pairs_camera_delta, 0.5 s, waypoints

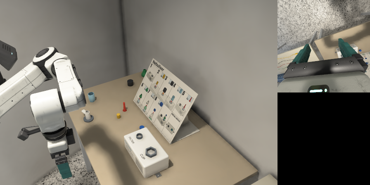R -230 214 798, 5 80 59, -30 -55 78, 94. Base. Camera 1758, -5 -80 -59

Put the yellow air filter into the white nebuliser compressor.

position x=+0 y=+0 z=+0 | base forward=+67 left=+23 turn_left=+4.2
